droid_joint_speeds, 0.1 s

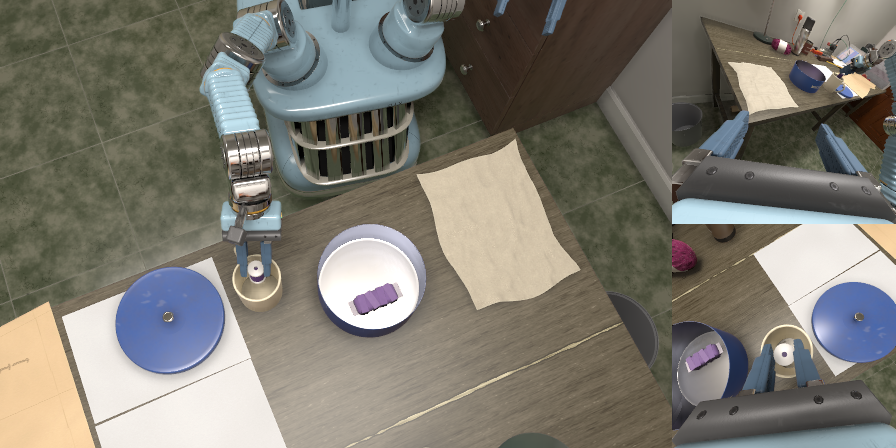R joints 8 38 42 32 122 -85 14, 687 -330 142, 55 -12 -82, -20 -98 0, 28. L joints 12 -42 -4 119 37 57 128, 330 263 185, 79 -50 -37, -44 -87 24, 94. Torso joints 240. Camera 1023 -296 1280, -32 10 -94, 22 97 3

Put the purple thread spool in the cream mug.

[0.04, 0.15, 0.01, -0.05, 0.05, -0.09, -0.02, 0.78, 0.00, 0.00, 0.00, 0.00, 0.00, 0.00, 0.00, 0.00, 0.000]
